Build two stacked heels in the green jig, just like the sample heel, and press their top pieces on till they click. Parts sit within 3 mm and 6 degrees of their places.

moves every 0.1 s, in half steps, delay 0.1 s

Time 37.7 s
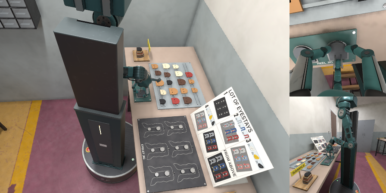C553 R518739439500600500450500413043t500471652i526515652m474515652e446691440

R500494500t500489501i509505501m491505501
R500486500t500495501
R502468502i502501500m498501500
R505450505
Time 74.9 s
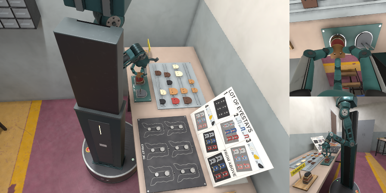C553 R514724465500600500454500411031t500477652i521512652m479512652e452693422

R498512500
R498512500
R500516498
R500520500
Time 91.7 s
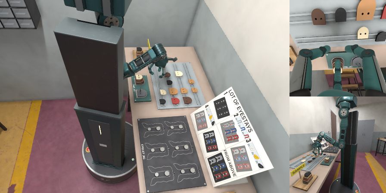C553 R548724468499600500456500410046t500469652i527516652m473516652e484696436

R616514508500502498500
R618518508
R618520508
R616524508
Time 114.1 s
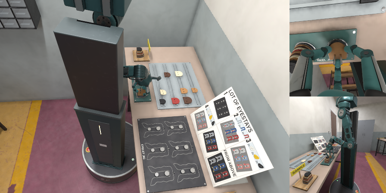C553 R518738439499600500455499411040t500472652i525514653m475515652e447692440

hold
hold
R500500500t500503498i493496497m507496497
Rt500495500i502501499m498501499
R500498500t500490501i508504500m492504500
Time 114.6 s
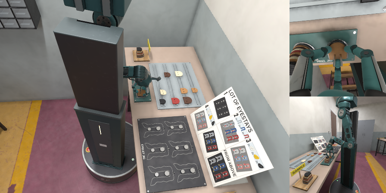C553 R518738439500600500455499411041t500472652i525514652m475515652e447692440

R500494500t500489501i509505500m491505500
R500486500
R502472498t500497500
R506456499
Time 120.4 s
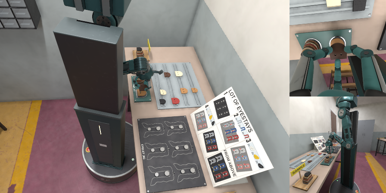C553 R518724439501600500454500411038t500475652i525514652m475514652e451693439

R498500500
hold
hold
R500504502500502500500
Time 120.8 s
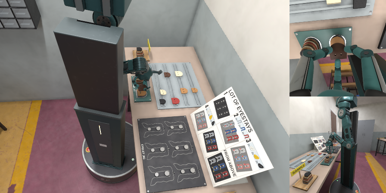C553 R518724439500600500455500411038t500475652i525514652m475514652e451693439

R500508502
R500510502
R500512500
R500516500
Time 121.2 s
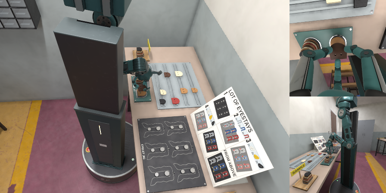C553 R518726440500600500454500411038t500475652i525514652m475514652e450693439

R500520500
R500526500
R500532500
R500536500
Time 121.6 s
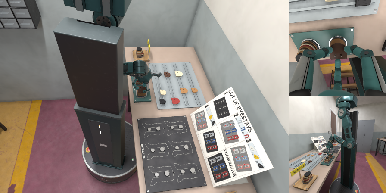C553 R518731440500600500454500411038t500475652i525514652m475514652e448692439

R500532500
R500522500
R500514500
hold
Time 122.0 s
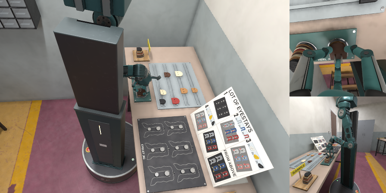C553 R518737440500600500454500411038t500475652i525514652m475514652e447692440

hold
Rt500508497m511494496
R500498500t500503498i492496497m507496497
Rt500494499i501501499m499501499
Rt500488500i507504500m493504500
R502494500t500487501i508505500m492505500
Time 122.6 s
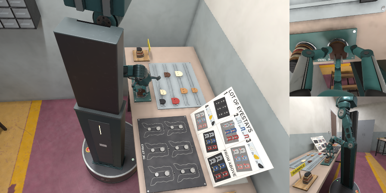C553 R518737440500600500454500411043t500470652i526515652m474515652e446692440

R502486500t500492501m493504501
R502468500
R505452505
R522442515
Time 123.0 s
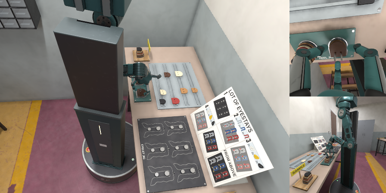C553 R518730440501600500454500411059t500462653i533519652m468519653e448692439

R541444529
R565456544
R584470558
R595486566
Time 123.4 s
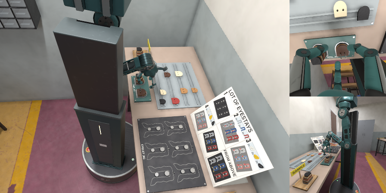C553 R530721448500600499454499411059t500462653i533519652m467519653e464696433

R594500570
R594510570
R595518568
R595524566
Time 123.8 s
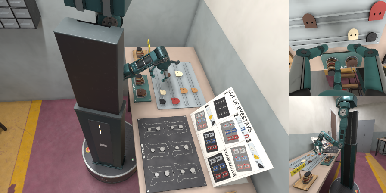C553 R550723463500600499454499411059t500462653i533519652m467519653e485695435

R593528564
R593532564
R593536564
R591540561
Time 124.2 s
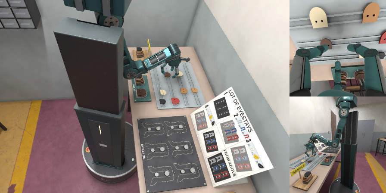C553 R568729477499600499454499411059t500462653i533519652m467519653e501691442

R584540558
R569536547
R552530533
R532522518
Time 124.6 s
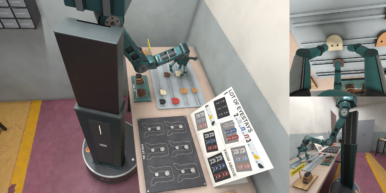C553 R583736488499600499454499411059t500462653i533519652m467519653e514685449

R517512508
hold
hold
hold
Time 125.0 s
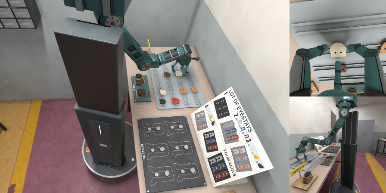C553 R585737489500600500454500411059t500462653i533519652m467519653e516683449

R500502500
R500504500t500503500i498499500m503498500
R500512500500498500500t500509500i493496500m508496500
R500520500t500512500i490494500m511494500
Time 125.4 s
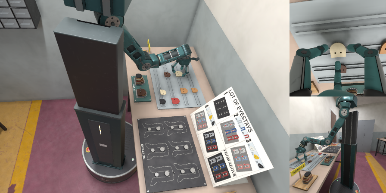C553 R585738489500600500454500411053t500465653i531518652m470517653e515684449

R500516500t500512500i490494500m511494500
R500508500t500505500i495497500m505497500
Rt500504500i496498500m505497500
Rt500502499i497498499m504498498
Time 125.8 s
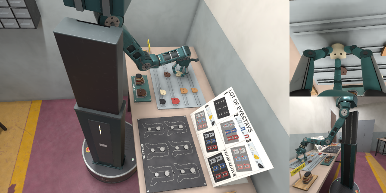C553 R585740489500600500454500411036t500475653i524514653m477514653e516683449

Rt500505498i493496497m508495496
Rt500509496i488493495m512493494
Rm513493495
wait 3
R498500500
R496494498
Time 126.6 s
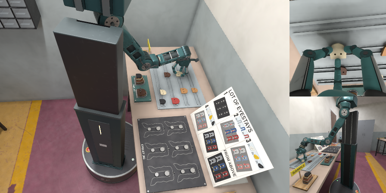C553 R585740489500600500454500411036t500476652i524514653m477513653e515684449

R485478490
R468466478
R443460459
R422462444
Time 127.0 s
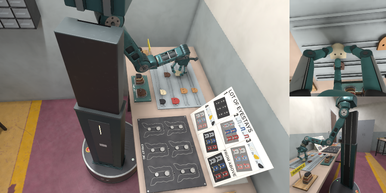C553 R579734485501600500455500411036t500476652i524514653m477513653e509687446

R411468437
R405474434
R403480432
R403484432
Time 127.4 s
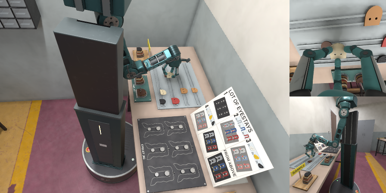C553 R560728471501600500454501411036t500476652i524514653m477513653e492694438

R403488432
R403488432
R404490430
R403492432
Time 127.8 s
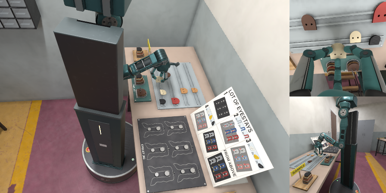C553 R541725457501600500454501411036t500476652i524514653m477513653e473696433

R405496432
R409498435
R422498444
R441498459
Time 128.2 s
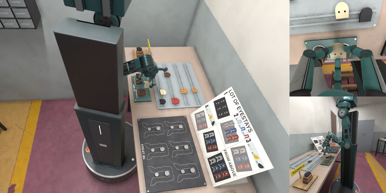C553 R523724443501600500454501411036t500476652i524514653m477513653e455694436

R465500476
R484502486
R495502493
hold
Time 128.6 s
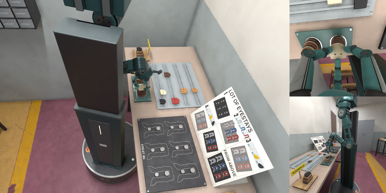C553 R518724440501600500454500411036t500476652i524514653m477513653e451693439

hold
R498502500
R496506500
R498510500
R500512500
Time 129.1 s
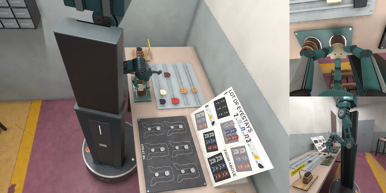C553 R517725440500600500455500411036t500476652i524514653m477513653e450693439

R500514500
R500518500
R500524500
R500528500
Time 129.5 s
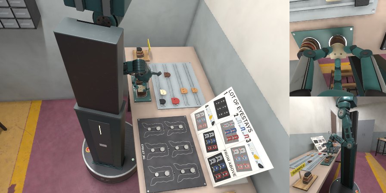C553 R517729439500600500454500411036t500476652i524514653m477513653e448692439

R500530502
R500528500
R500520500
R500512500
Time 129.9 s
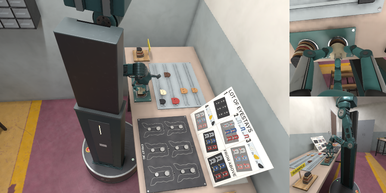C553 R517735440500600500455500411036t500476652i524514653m477513653e447692440

hold
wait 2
R500500500t500504498i493496497m507496497
Rt500495500i501501499m499501499
R500498500t500489500i507504500m492504500
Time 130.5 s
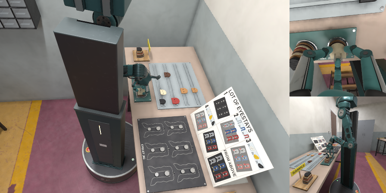C553 R517735440500600500455500411036t500475652i524514652m477513653e447692440

R500494500t500488500i508505500m491505500
R500486500t500492500
R504470498i503502500
R510456497
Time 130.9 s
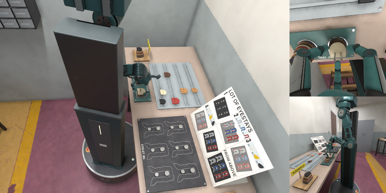C553 R517732440500600500454500411056t500463652i531518652m469518653e448692440

R529450495
R547454492
R575470483
R593490477
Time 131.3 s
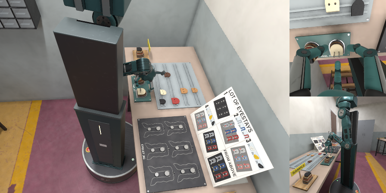C553 R527723438501600500455500411056t500463652i531518652m468518653e461695436

R606508476
R610520477
R608530477
R604536476
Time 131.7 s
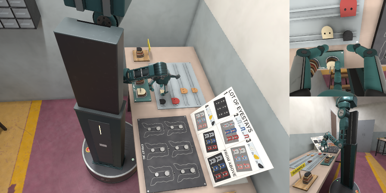C553 R549727433499600500454500411056t500463652i531518652m468518653e482696431

R601540478
R595542479
R579536483
R558528487
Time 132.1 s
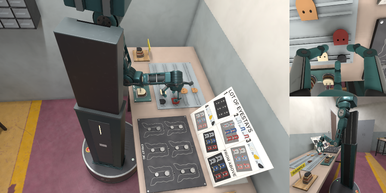C553 R568735429499600500454500411056t500463652i531518652m468518653e498693428

R533518492
R517510496
hold
hold
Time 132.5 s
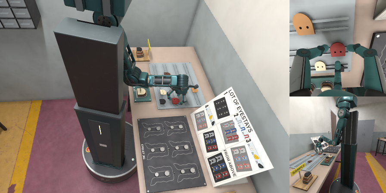C553 R573737428500600500454500411056t500463652i531518652m468518653e502691427

hold
R500510500t500505500i495497500m505497500
R500520500t500511500i490494500m510494500
R500518502t500512500i490494500m511494500
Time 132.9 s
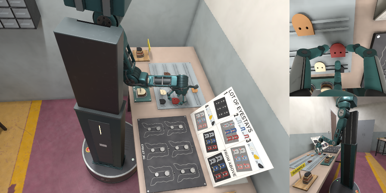C553 R573739428500600500455500411048t500468652i528516653m472516653e501691427

Rm507496500
Rt500504499i495497498m506497498
Rt500506498i490494496m511494496
R500504500t500507497i489494495m512493495
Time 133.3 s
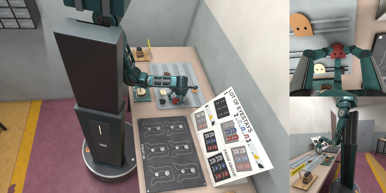C553 R573740428500600500454500411034t500476652i522513652m478513652e501691427

Ri488493495m512493495
Rt500508497m513493495
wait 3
R500498500
R496492502
R483478504
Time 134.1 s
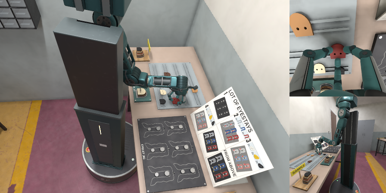C553 R573740428500600500455500411034t500476652i522513652m478513653e501692427

R467464508
R438456513
R413458518
R395464522
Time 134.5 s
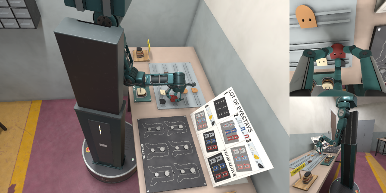C553 R564732430501600500455500411033t500476652i522513652m478513653e492694429

R388472525
R388478525
R386482525
R388486525
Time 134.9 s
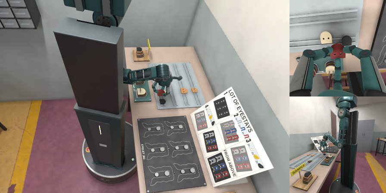C553 R542727435501600500454500411033t500476652i522513652m478513653e472696433

R394490524
R413492520
R434496514
R461498509
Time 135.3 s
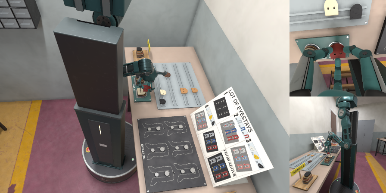C553 R521724439501600500455500411033t500476652i522513652m478513653e453694438

R479500504
hold
hold
hold
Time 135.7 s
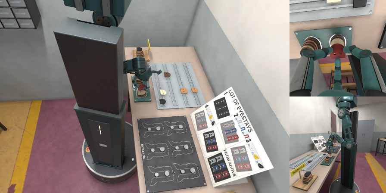C553 R517724439500600500454500411033t500476652i522513652m478513653e450693439

R498504500
R498508500500500502500
R500512500
R502512500
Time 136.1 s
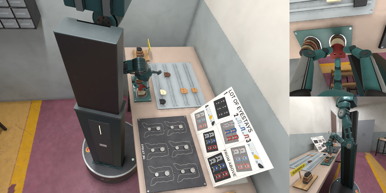C553 R517725439499600500454500411033t500476652i522513652m478513653e450693439

R500512500
R500514500
R500520500
R498524500
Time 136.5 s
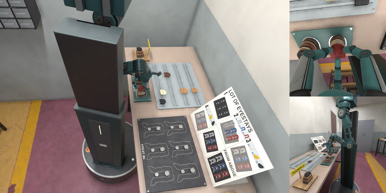C553 R517728439499600500454499411033t500476652i522513652m478513653e449692439

R498526500
R500524500
R500518500
R500510500
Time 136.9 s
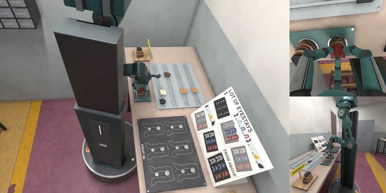C553 R517733439499600500454499411033t500476652i522513652m478513653e447692440

hold
hold
Rt500506498i490494496m511494495
R502500500t500500499i497498498m503498497
Rt500492500i505503500m495503499
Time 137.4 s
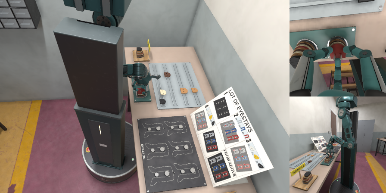C553 R517734439499600500454499411034t500476652i522513652m478513653e447692440

R500498500t500489501i508505500m492505500
R500492500t500490501i509505501m491505501
R500486500
R506470501t500499500i502501500m498501500
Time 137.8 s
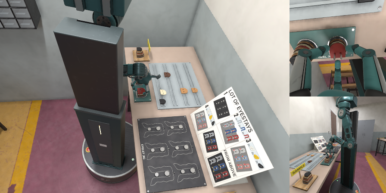C553 R517733439500600500454499411053t500465653i530517653m470517652e448692440

R514454502
R536448504
R559454509
R587470513
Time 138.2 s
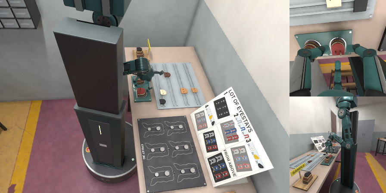C553 R524723440500600499454499411053t500465653i530517652m470517652e458695436

R607488515
R615502516
R615512516
R613520516
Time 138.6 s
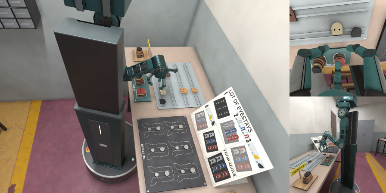C553 R546723444499600499454499411053t500465653i530517652m470517652e481696432

R613526514
R611532513
R613536514
R609540513
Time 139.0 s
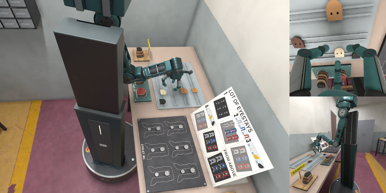C553 R569729447498600500455499411053t500465653i530517652m470517652e500692433

R601540512
R581536510
R562528507
R538520505
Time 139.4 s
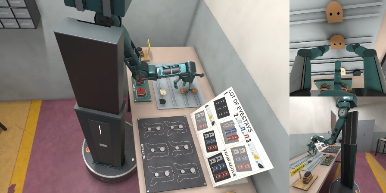C553 R587736450498600499454499411053t500465653i530517652m470517652e514686434

R518510502
R506504499
hold
hold
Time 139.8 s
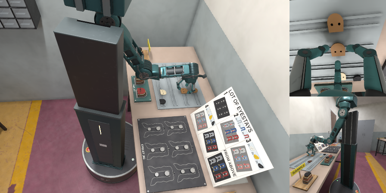C553 R590737450499600500455499411053t500465653i530517652m470517652e516685434

hold
R498512500500500498500t500506500i495497500m505497500
R498522500t500511500i490494500m509495500
R498520500t500512500i490494500m510494500
Rt500505500i496497500m505497500
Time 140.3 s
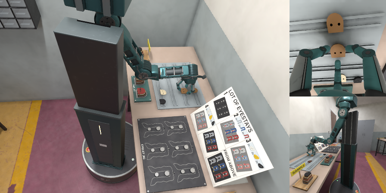C553 R590740450500600500455500411040t500473653i525514653m475514652e516685434

Rt500505498i494497498m506497498
Rt500508497i490494496m510494496
Rt500508497i490494496m510494496
Rt500508497i489494495m511494495
